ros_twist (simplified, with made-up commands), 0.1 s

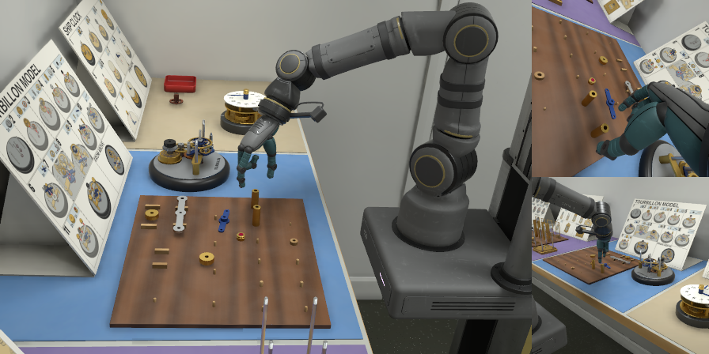R 427 23 927, -5 7 -100, 82 57 0, 37, tips 12 5 104, 13 72 105, 6 36 62. Base. Camera 509 1034 1477, -9 -88 -47, -100 6 6

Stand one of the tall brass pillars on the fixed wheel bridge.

twist: {linear: {x: -0.002, y: 0.003, z: -0.072}, angular: {x: 0.00, y: 0.00, z: 0.00}}
gripper: {position: 0.032}
thumb: {thumb_x: 0.000, thumb_y: 0.011, thumb_z: 0.000}
index: {index_x: 0.000, index_y: -0.016, index_z: 0.000}
middle: {middle_x: 0.000, middle_y: 0.000, middle_z: 0.000}
cmd_vel: {linear: {x: 0.000, y: 0.000}, angular: {z: 0.00}}
